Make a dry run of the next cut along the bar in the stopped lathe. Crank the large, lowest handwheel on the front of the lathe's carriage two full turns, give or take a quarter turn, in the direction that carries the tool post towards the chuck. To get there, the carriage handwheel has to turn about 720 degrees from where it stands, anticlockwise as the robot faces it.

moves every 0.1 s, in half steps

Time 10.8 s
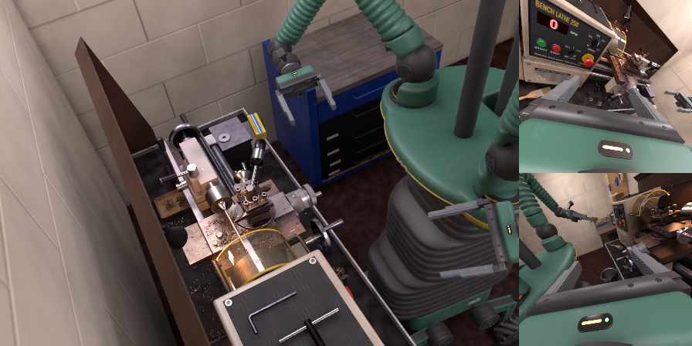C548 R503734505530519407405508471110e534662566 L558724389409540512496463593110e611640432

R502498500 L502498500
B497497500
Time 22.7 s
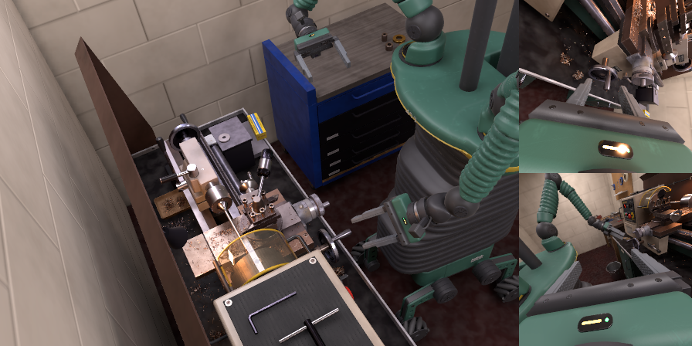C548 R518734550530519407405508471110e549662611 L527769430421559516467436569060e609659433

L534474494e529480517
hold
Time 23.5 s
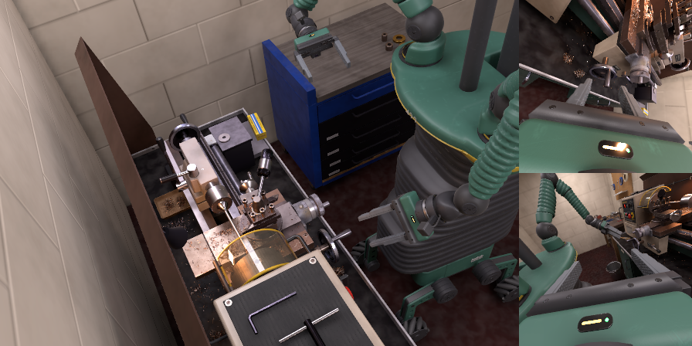C548 R518734550530519407405508471110e549662611 L530767430421558517467436569060e613657435

hold
hold
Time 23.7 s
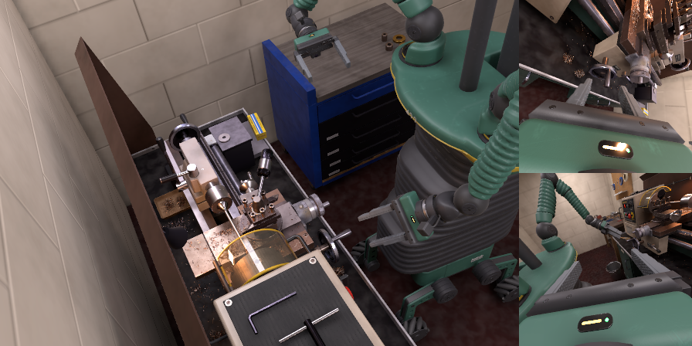C548 R518734550530519407405508471110e549662611 L529768430421558517467436569060e613657435

hold
hold
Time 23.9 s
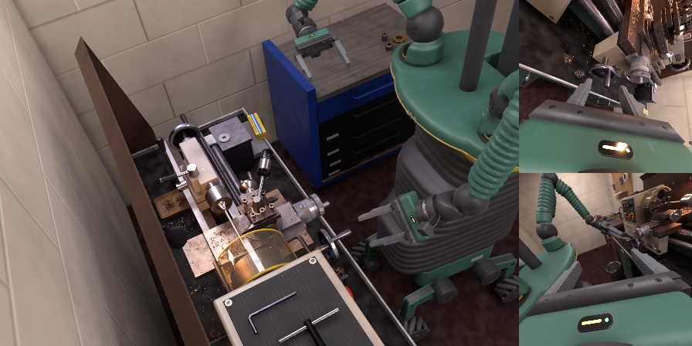C548 R518734550530519407405508471110e549662611 L529768430421558517467436569060e613657435

hold
hold
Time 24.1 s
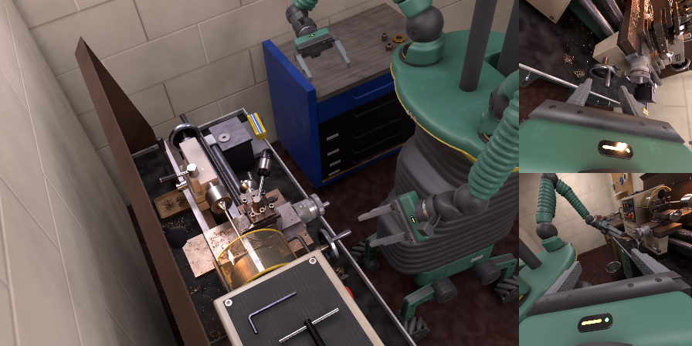C548 R518734550530519407405508471110e549662611 L529768430421558517467436569060e613657435

done
